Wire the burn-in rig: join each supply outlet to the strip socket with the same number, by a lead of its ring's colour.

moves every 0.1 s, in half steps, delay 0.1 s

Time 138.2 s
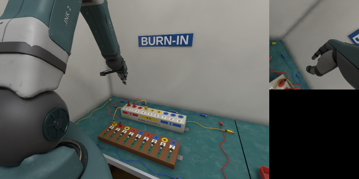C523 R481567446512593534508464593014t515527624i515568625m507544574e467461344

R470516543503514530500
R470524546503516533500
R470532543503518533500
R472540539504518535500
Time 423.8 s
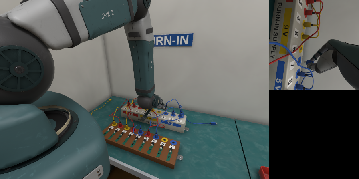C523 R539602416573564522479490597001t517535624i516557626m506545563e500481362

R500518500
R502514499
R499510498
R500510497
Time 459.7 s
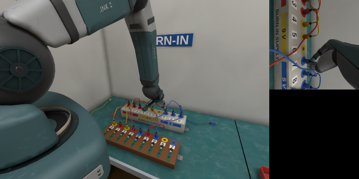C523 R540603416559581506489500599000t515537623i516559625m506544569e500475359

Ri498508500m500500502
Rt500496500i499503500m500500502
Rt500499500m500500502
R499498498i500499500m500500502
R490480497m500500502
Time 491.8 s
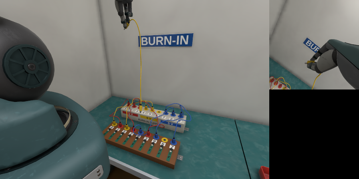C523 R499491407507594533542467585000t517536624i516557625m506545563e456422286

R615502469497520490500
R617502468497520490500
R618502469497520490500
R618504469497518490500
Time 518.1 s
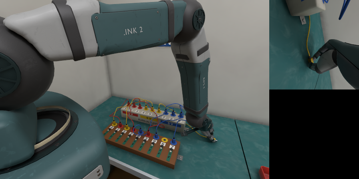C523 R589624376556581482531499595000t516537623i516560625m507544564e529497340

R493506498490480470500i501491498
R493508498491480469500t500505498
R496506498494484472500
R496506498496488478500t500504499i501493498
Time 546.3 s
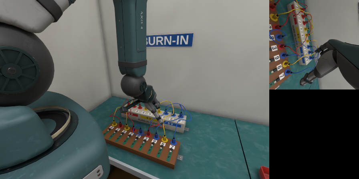C523 R523578373547588498512496599070t515489623i515604624m506543574e493444337

R514446499508528524500t500499500
R520452497508530524500
R529462498507530522500
R533468497506530521500
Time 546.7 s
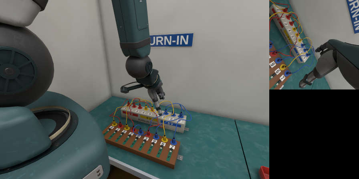C523 R526569372531595495534494594072t515488623i516606624m506543574e487435327

R540474497508532519500
R544478494508532517500
R548480493508532517500
R551482494508532517500
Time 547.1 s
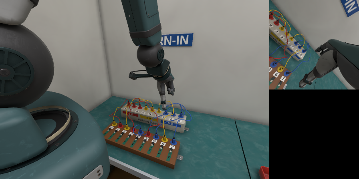C523 R534564372516599495555495583072t515488623i516606624m506543574e487433322

R551484494508532517500
R549484492508532517500
R547484492507528515500
R539486492506524511500
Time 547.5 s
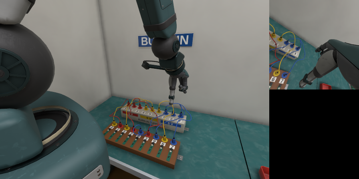C523 R544560371503600499573499568071t515488623i516606624m506543574e489433319

R524492494502514506500
hold
R502500499500500500500
hold
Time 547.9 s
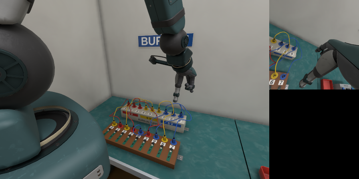C523 R547559370500600500577500564071t515488623i516606624m506543574e490433319

hold
hold
hold
hold
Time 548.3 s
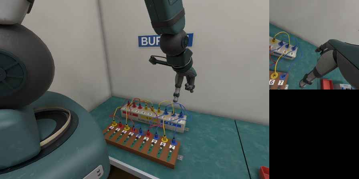C523 R547559370500600500577500564071t515488623i516606624m506543574e490433319

hold
hold
hold
hold
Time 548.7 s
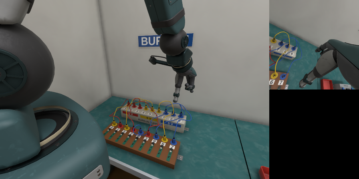C523 R547559370500600500577500564071t515488623i516606624m506543574e490433319

done
